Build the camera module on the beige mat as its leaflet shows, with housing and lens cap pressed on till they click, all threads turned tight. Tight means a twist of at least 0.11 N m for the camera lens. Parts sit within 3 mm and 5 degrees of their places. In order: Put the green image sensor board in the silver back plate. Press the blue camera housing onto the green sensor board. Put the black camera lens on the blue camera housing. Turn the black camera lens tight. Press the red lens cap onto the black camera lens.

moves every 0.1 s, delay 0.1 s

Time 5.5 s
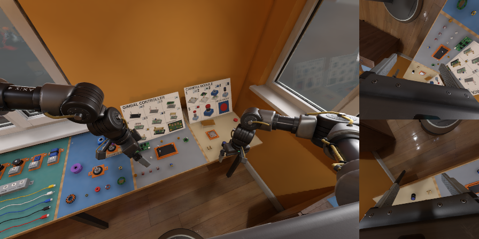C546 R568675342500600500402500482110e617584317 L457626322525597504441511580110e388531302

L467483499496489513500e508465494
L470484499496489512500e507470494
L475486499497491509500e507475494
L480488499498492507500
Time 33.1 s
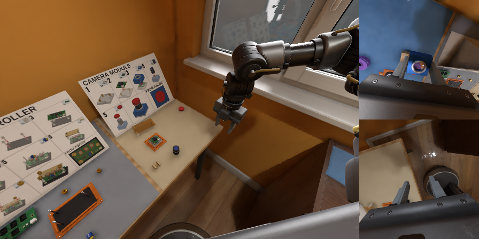C546 R546617347500600500571500430050e600527329 L313609248510598516560481577051e349525191

L558498520509501494500
L558498523508501495500
L555499526507501496500
L553501529507500497500
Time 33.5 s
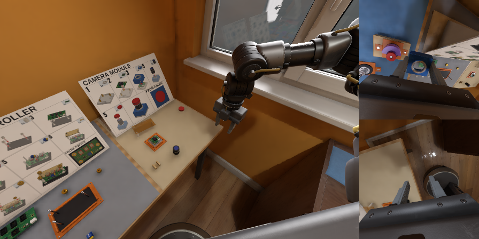C546 R546617347500600500571500430050e600527329 L336609256517595527560468574051e352526182

L552502531505500498500
L550502532504501499500
L549502534502501500500e486518522
L548502535e482525532
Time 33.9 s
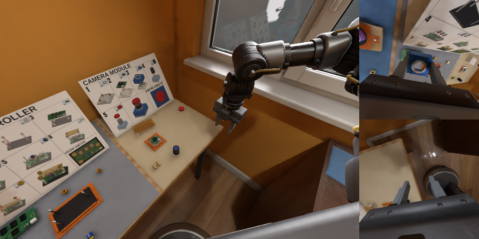C546 R546617347500600500571500430050e600527329 L357610268519592533559462571051e349532186

L547502536499501502500e478534546
L541502532498501502500
L529502523498501502500
L517501514498500501500
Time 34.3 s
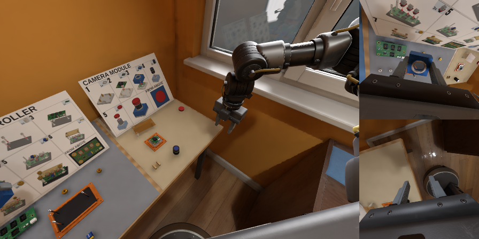C546 R546617347500600500571500430050e600527329 L375611282517593532561465571051e341546205

L511500510498500501500
L511501508
L511502509499500501500
Re500501500 L511501510499500501500e499506523
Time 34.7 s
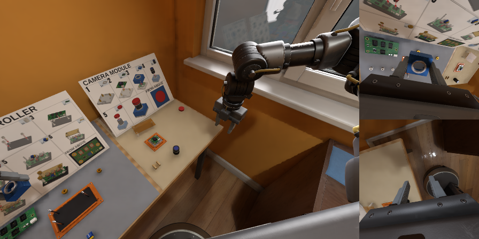C546 R546617347500600500571500430050e600527329 L380611286516594529561467572051e340553215

L511500510498500501500e499500523
Re499500500 L513499511498500501500e500495527
Re500501500 L518501516497501502500e501492538
Re501501500 L523501521496501503500e504488549
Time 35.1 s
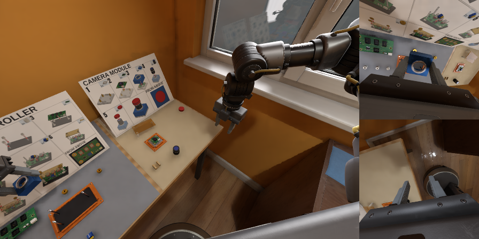C546 R546617347500600500571500430050e600527329 L385611290514595527562470573051e340552227

L526501524496500503500e509485556
L533502528495500503500e515481565
L539503533495501503500e523477572
L544503536495501503500e532472575
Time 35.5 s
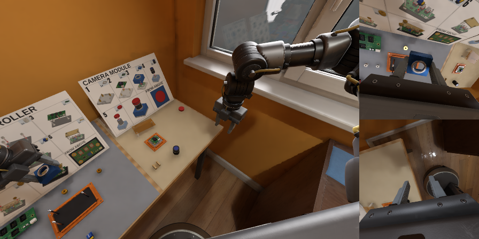C546 R546617347500600500571500430050e600527329 L397612301510597520563478574051e346544254

L545503535495501503500e537468568
L545503533495501503500e545466563
L546504533496500502500e549466556
L547504533497500502500e552472551
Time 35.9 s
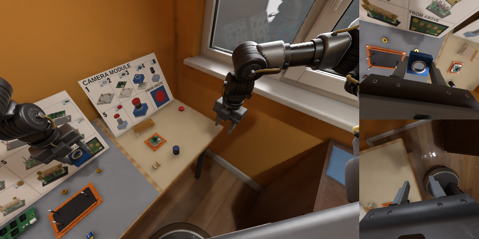C546 R546617347500600500571500430050e600527329 L416614315506599512565487575051e363530281

L547504533497501501500e552485546
L547505532497501501500e549496541
L547506532497501501500e549503537
L547505532498501501500e553505534
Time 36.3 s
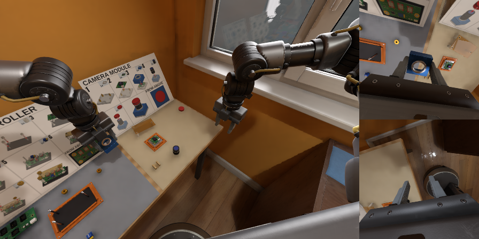C546 R546617347500600500571500430050e600527329 L435616329504600507566492575051e385527299

L548505531498501501500e555504530
L547506531498500501500
L546509531497500501500
L542518529497501501500
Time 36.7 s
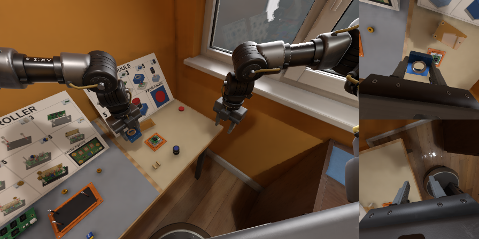C546 R546617347500600500571500430050e600527329 L455619343502600503566496575051e409530310

L537527526498501501500
L525533517
L511534508
L502527502
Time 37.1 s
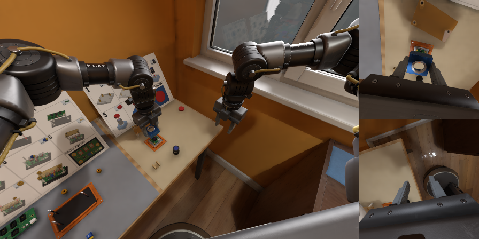C546 R546617347500600500571500430050e600527329 L468628351500600500567500574051e423537315

L499518500500500500500
L499508500
hold
hold
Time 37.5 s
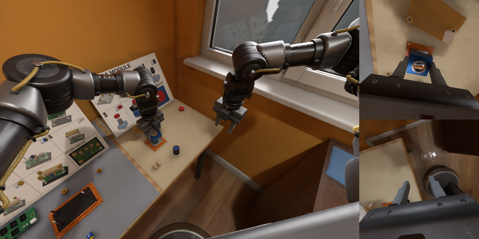C546 R546617347500600500571500430050e600527329 L469637352500600500567500574051e425543316

hold
hold
L500500500
L501502499
